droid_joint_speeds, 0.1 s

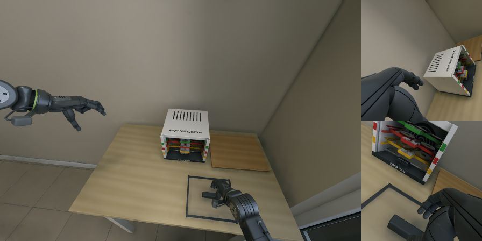R joints -26 12 -7 126 7 -59 26, 358 -164 64, 4 26 -97, 99 -14 0, 38, tips 13 14 105, 18 64 105, 3 65 105, -10 65 103, -23 67 92. L joints 92 83 -79 111 111 -56 -21, 482 297 422, 14 -15 -98, -68 70 -21, 77, tips 13 6 104, 20 -84 105, 5 -84 105, -8 -33 55, -18 -33 50. Torso joints 921. Base. Camera 136 -1 718, 74 -3 -67, -4 -100 0

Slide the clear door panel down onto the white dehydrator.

[0.02, 0.13, -0.12, -0.24, -0.04, 0.25, 0.17, 0.53, 0.000, 0.000, 0.000, 0.000, 0.000, 0.000, 0.000, 0.000, 0.000, 0.000, 0.000, 0.000, 0.000, 0.000, 0.000, 0.00, 0.00, 0.00, 0.00, 0.00, 0.00, 0.00, 0.05, 0.000, 0.000, 0.000, 0.000, 0.000, 0.000, 0.000, 0.000, 0.000, 0.000, 0.000, 0.000, 0.000, 0.000, 0.000, 0.000, 0.000, 0.000, 0.00]
